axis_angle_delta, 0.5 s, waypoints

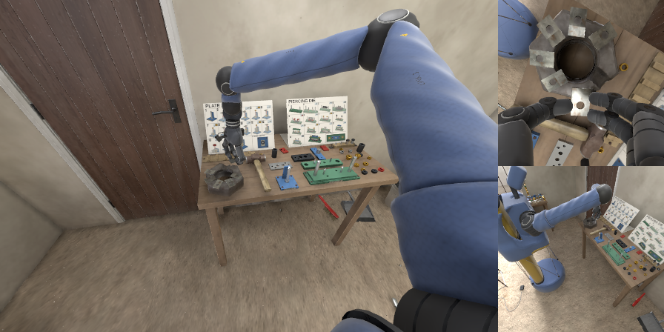R 789 -114 907, 2 1 -100, 95 31 2, 23, tips 0 -24 159, 15 21 160, -15 21 161. Base. Head -14 38. Camera 141 -25 1383, 76 -19 -62, -24 -97 0

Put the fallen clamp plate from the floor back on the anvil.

position: -0.5 -0.3 -4.5; gripper: 0.9; thumb: 0.0 0.4 -0.2; index: 0.0 -0.2 -0.1; middle: 0.0 -0.3 -0.1
base: 0.0 0.0 0.0
